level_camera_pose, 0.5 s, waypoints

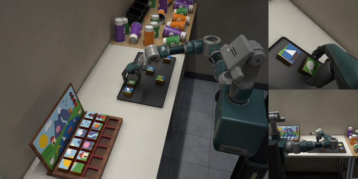R -10 988 1206, 0 100 0, -97 0 25, 54, tips 15 12 124, 24 82 125, 6 81 125, -10 40 66, -21 39 59. Base. Camera 1032, 0 66 75, 100 0 0
R498747552500600500403500525054t500500500i500500500m500500500r500500500l500500500 B500500500

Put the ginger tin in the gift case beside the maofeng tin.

R497748551500600500403500525040t500506500i500491500m500493500
